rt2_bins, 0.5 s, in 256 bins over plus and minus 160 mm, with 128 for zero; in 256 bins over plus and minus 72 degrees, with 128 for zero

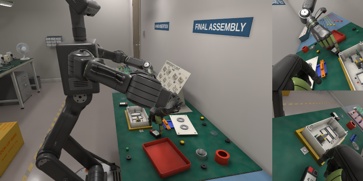R 374 -185 48, 0 0 -100, -35 94 0, 51, tips 15 2 124, 15 92 125, 6 43 74, -10 40 66, -21 39 60. L 424 79 126, -8 -31 -95, -14 94 -30, 5, tips 15 -32 124, 16 -61 125, 6 -44 74, -10 -40 66, -22 -39 60. Base. Camera 138 -908 564, 17 91 -37, 98 -19 -1

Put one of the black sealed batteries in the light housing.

0 129 128 120 128 128 129 120 128 128 128 128 128 128 128 128 128 128 128 128 128 128 128 128 127 128 128 128 128 243 128 128 128 128 128 128 128 128 128 128 128 128 128 128 128 128 128 128
